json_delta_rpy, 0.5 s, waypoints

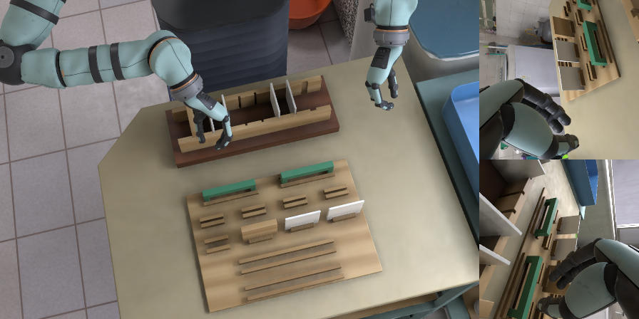R 449 -100 129, 45 -25 -86, 49 87 0, 21, tips 13 23 105, 18 56 106, 4 56 106. L 464 263 167, 41 34 -85, -64 77 0, 12, tips 13 -27 105, 17 -51 105, 4 -52 105. Base. Camera 974 -102 1232, -39 4 -92, 22 97 -5

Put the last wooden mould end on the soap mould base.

{"right": {"position": {"x": 80.0, "y": 31.7, "z": -0.8}, "rotation": {"roll": -1.4, "pitch": -1.9, "yaw": -33.0}, "thumb": {"thumb_x": 0.0, "thumb_y": -0.7, "thumb_z": 0.0}, "middle": {"middle_x": 0.0, "middle_y": 0.1, "middle_z": 0.0}}, "left": {"position": {"x": 0.2, "y": 0.5, "z": -0.3}, "grip": 0.16, "thumb": {"thumb_x": -0.4, "thumb_y": -0.3, "thumb_z": 0.1}, "index": {"index_x": 0.0, "index_y": 0.1, "index_z": 0.0}, "middle": {"middle_x": 0.0, "middle_y": -0.1, "middle_z": 0.0}}}
